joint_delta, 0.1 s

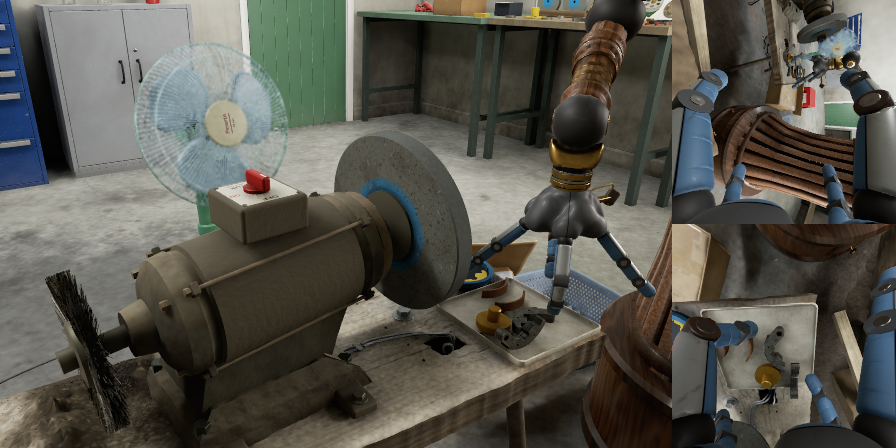R joints -33 -33 35 104 19 -76 -9, 308 -404 82, 1 0 -100, 99 12 1, 106, tips 0 -63 179, 144 0 159, 0 63 179, -146 0 158. L joints 51 12 -44 82 67 -115 108, 497 141 286, -33 -82 -47, 34 -57 75, 195, tips 0 110 179, 110 0 179, 0 -110 179, -110 0 179. Torso joints 333. Base. Camera 1226 -393 551, -84 -38 -39, -41 91 0

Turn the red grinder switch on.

R499502502498500500498500t500500500i502500498m500500500r501500500
